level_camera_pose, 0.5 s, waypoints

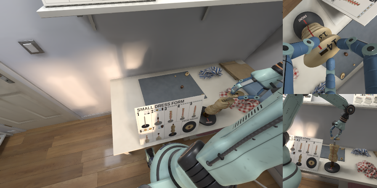R 494 401 284, -37 93 -3, -53 -19 82, 38, tips 0 -29 147, 19 11 144, -25 16 147. Base. Camera 725, 0 82 57, 100 0 0
R624600321463593497447481582038t500500500i500500500m500500500 B500500500

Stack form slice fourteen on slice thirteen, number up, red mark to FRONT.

R624609321463593497447481582023t500506498m506493497
